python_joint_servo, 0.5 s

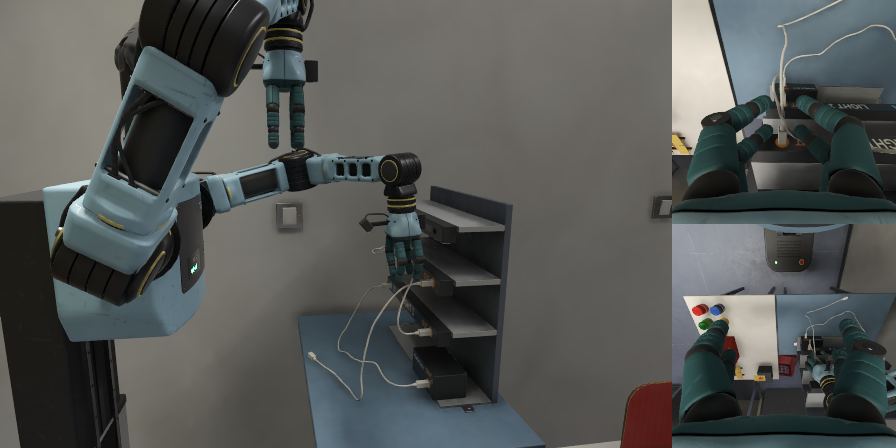R joints 150 23 -91 89 148 -110 -13, 282 -48 575, 0 0 -100, 0 100 0, 112, tips 19 -66 131, 19 66 131, -19 66 131, -19 -66 131. L joints 105 26 -97 82 100 -89 -33, 534 95 300, 8 0 -100, -2 100 0, 25, tips 19 20 131, 19 -20 131, -19 -20 131, -19 20 131. Torso joints 803. Base. Camera 264 -735 564, 14 97 -18, 99 -14 0
right.servo_j([2.621, 0.393, -1.581, 1.553, 2.579, -1.919, -0.223])
right.gripper.move(0.112)
right.move_thumb(0.019, -0.066, 0.131)
right.move_index(0.019, 0.066, 0.131)
right.move_middle(-0.019, 0.066, 0.131)
right.move_ring(-0.019, -0.066, 0.131)
left.servo_j([1.834, 0.452, -1.689, 1.438, 1.740, -1.556, -0.575])
left.gripper.move(0.025)
left.move_thumb(0.019, 0.020, 0.131)
left.move_index(0.019, -0.020, 0.131)
left.move_middle(-0.019, -0.020, 0.131)
left.move_ring(-0.019, 0.020, 0.131)
torso.move(0.803)
base.move(0.000, 0.000, 0.000)

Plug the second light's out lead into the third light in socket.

right.servo_j([2.621, 0.392, -1.582, 1.551, 2.579, -1.920, -0.224])
left.servo_j([1.872, 0.608, -1.732, 1.751, 1.757, -1.534, -0.137])
left.gripper.move(0.024)
left.move_thumb(0.019, 0.021, 0.131)
left.move_index(0.019, -0.021, 0.131)
left.move_middle(-0.019, -0.021, 0.131)
